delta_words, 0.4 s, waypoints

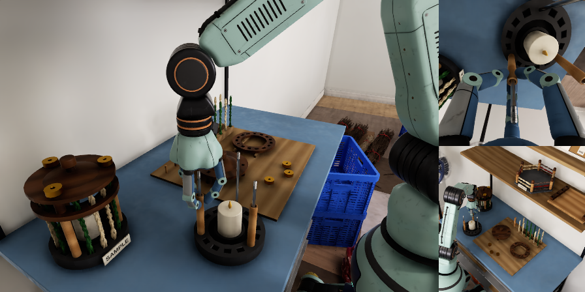R -41 337 416, 1 100 0, 67 -1 -74, 11, tips 0 -13 146, 12 7 146, -11 7 145. Base. Camera 1258, 0 47 88, 100 0 0

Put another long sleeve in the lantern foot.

R open 11t500495500i505503500m495502500 B500500500
